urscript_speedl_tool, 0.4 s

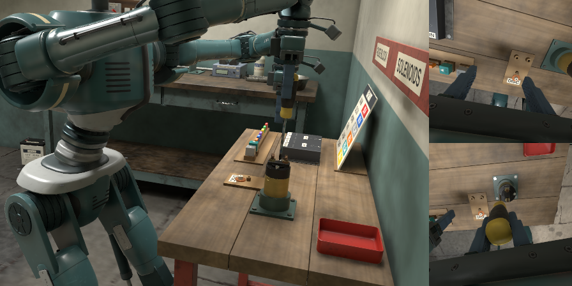R 168 152 906, 0 100 1, -12 1 -99, 29. L 193 246 1084, -1 100 1, -26 1 -97, 78. Base. Camera 428, 2 30 96, 100 -6 0

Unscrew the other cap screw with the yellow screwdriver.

speedl(in_tool([0.000, -0.003, -0.014, 0.00, 0.01, 0.79]), a=5) # right
rq_move(255) # right
speedl(in_tool([0.000, 0.000, 0.000, 0.00, 0.00, 0.00]), a=5) # left
rq_move(75) # left
set_base([0.000, 0.000, 0.000])
